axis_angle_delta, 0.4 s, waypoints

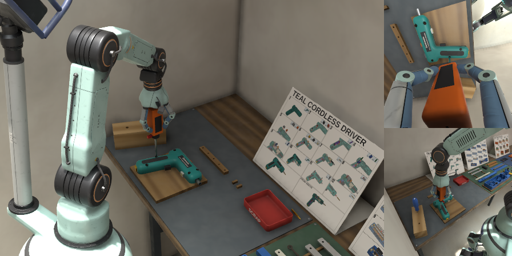R 360 89 186, 2 -1 -100, -45 89 -2, 42, tips 0 -29 145, 28 11 146, -20 18 144. Base. Camera -714 -932 1263, 63 50 -59, 63 -78 0

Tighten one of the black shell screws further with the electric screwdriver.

position: 0.1 0.0 0.0; rotation: -0.01 -0.01 1.00 12.4; gripper: 2.7; thumb: 0.0 2.8 -1.4; index: -3.8 -1.5 -2.2; middle: 2.4 -2.6 -1.8
base: 0.0 0.0 0.0
